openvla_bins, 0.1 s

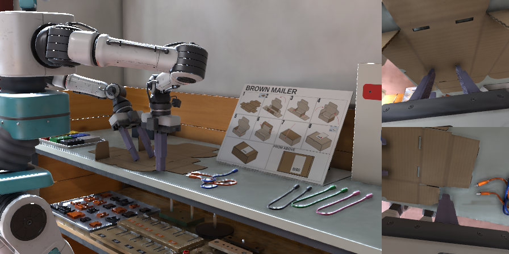R -95 124 1529, -1 99 17, 74 12 -66, 0. L -166 100 1704, 42 87 -26, 69 -12 71, 60. Base. Camera 393, 0 -99 -16

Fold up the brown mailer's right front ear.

126 129 131 127 128 129 0 128 128 128 128 128 128 119 128 128 128
